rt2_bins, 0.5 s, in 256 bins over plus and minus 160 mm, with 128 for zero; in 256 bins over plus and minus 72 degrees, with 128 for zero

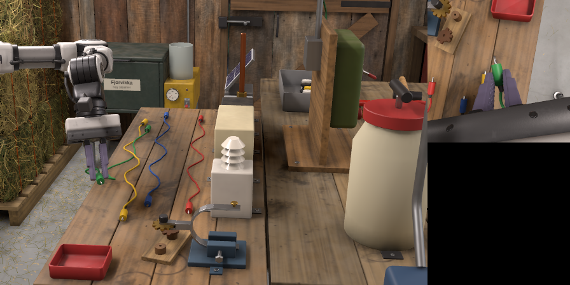R 662 -287 109, 17 -47 -86, -94 -33 0, 14. Camera 917 -1412 605, -1 94 -35, 100 2 1

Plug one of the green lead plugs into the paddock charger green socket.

0 170 222 128 127 128 165 254
